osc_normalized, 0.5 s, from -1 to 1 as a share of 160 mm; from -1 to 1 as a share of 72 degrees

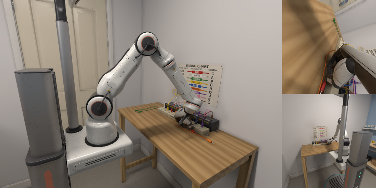R 647 -28 8, 50 -1 -87, 2 100 0, 0, tips 24 56 154, 27 74 156, 9 62 97, -14 58 86, -31 57 78. Base. Camera -81 -642 472, 48 84 -24, 87 -49 1

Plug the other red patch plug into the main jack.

[-0.239, -0.047, -0.035, 0.000, 0.092, -0.001, 1.00, 0.012, 0.073, -0.035, 0.012, -0.070, -0.037, 0.000, 0.000, 0.000, 0.000, 0.000, 0.000, 0.000, 0.000, 0.000, 0.000, 0.000, 0.000]
